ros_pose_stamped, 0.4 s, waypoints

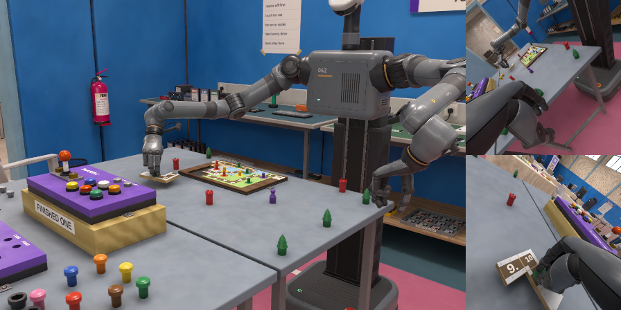R 613 -472 51, 3 3 -100, 79 61 4, 0, tips 16 40 123, 24 57 125, 6 56 124, -13 40 62. L 572 384 118, 0 -1 -100, 25 97 -1, 34, tips 17 -21 123, 26 -72 125, 6 -72 125, -13 -40 66. Base. Camera 1618 741 511, -74 -62 -25, -64 77 0
right_pose: {position: {x: 0.6132, y: -0.4720, z: 0.0513}, orientation: {x: 0.440, y: 0.898, z: 0.017, w: 0.006}}
right_gripper: {position: 0.0001}
right_thumb: {thumb_x: 0.0164, thumb_y: 0.0399, thumb_z: 0.1230}
right_index: {index_x: 0.0244, index_y: 0.0572, index_z: 0.1249}
right_middle: {middle_x: 0.0056, middle_y: 0.0558, middle_z: 0.1237}
right_ring: {ring_x: -0.0132, ring_y: 0.0399, ring_z: 0.0624}
left_pose: {position: {x: 0.5722, y: 0.3836, z: 0.1177}, orientation: {x: 0.124, y: 0.992, z: -0.003, w: 0.003}}
left_gripper: {position: 0.0345}
left_thumb: {thumb_x: 0.0167, thumb_y: -0.0210, thumb_z: 0.1234}
left_index: {index_x: 0.0258, index_y: -0.0719, index_z: 0.1249}
left_middle: {middle_x: 0.0056, middle_y: -0.0721, middle_z: 0.1246}
left_ring: {ring_x: -0.0131, ring_y: -0.0400, ring_z: 0.0663}
base: {forward: 0.0000, left: 0.0000, turn_left: 0.000}

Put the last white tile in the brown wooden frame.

right_pose: {position: {x: 0.5767, y: -0.4811, z: 0.0809}, orientation: {x: 0.566, y: 0.824, z: 0.023, w: 0.011}}
right_gripper: {position: 0.0000}
right_thumb: {thumb_x: 0.0199, thumb_y: 0.0644, thumb_z: 0.1124}
right_index: {index_x: 0.0234, index_y: 0.0421, index_z: 0.1189}
right_middle: {middle_x: 0.0056, middle_y: 0.0453, middle_z: 0.1187}
right_ring: {ring_x: -0.0132, ring_y: 0.0404, ring_z: 0.0581}
left_pose: {position: {x: 0.4926, y: 0.3337, z: 0.1117}, orientation: {x: 0.265, y: 0.964, z: -0.004, w: 0.001}}
left_gripper: {position: 0.0348}
left_thumb: {thumb_x: 0.0163, thumb_y: -0.0207, thumb_z: 0.1234}
left_index: {index_x: 0.0259, index_y: -0.0718, index_z: 0.1249}
left_ring: {ring_x: -0.0133, ring_y: -0.0402, ring_z: 0.0656}
